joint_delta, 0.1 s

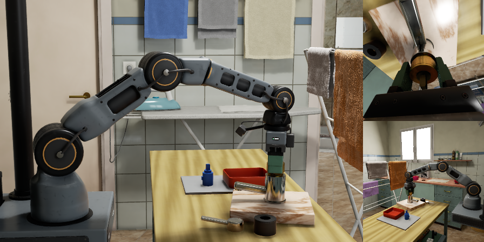R joints -14 48 62 0 70 -150, 628 139 131, 0 0 -100, 28 96 0, 49. Torso joints 505. Base. Camera 272 -1264 493, 7 98 -16, 100 -7 0

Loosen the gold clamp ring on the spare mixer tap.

R501502496502501505490 B500500500
